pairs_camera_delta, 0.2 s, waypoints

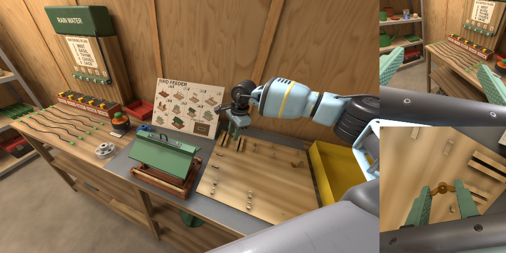R 193 38 655, 0 78 62, -26 -60 75, 35. L -609 114 108, -45 -48 75, 88 -14 45, 110. Base. Head -16 38. Camera 592, 0 -79 -62

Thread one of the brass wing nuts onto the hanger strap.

R: position x=-32 y=-7 z=-24 rotation rx=+0.0 ry=-7.5 rz=-5.9 grip=-35 | L: position x=+0 y=+0 z=+0 | base forward=+0 left=+0 turn_left=+0.0 | head pan=+0.4 tilt=+0.0
